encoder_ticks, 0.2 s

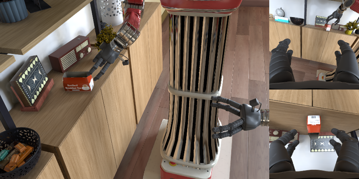R joints -26 16 -8 128 -35 -98 -3, 249 -416 109, 15 -69 -71, 98 22 0, 95, tips 18 -55 147, 18 56 147, -18 56 147, -18 -56 147. L joints 25 40 -73 64 -10 60 136, 382 120 56, 13 -99 -7, -98 -14 12, 126, tips 18 74 147, 18 -74 147, -18 -74 147, -18 74 147. Torso joints 550. Camera 1128 127 740, -74 -31 -60, -32 94 -9
1749,2232,1962,3505,1654,931,2010,95,18,-55,147,18,56,147,-18,56,147,-18,-56,147,2336,2503,1216,2771,1931,2735,3598,126,18,74,147,18,-74,147,-18,-74,147,-18,74,147,550

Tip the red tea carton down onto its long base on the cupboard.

1753,2207,1937,3549,1615,888,1981,96,18,-56,147,18,57,147,-18,57,147,-18,-56,147,2336,2503,1216,2772,1931,2734,3598,126,18,74,147,18,-74,147,-18,-74,147,-18,74,147,550
